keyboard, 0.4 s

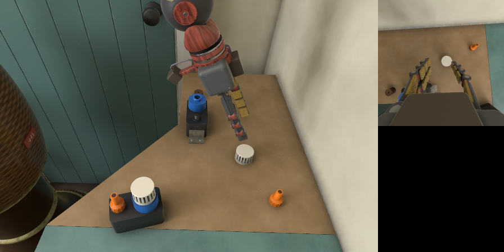R 115 392 408, 42 91 -1, -4 0 -100, 60. Camera 498, 0 71 71, 100 0 0

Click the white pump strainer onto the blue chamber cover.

> d14 f33 s17 e1
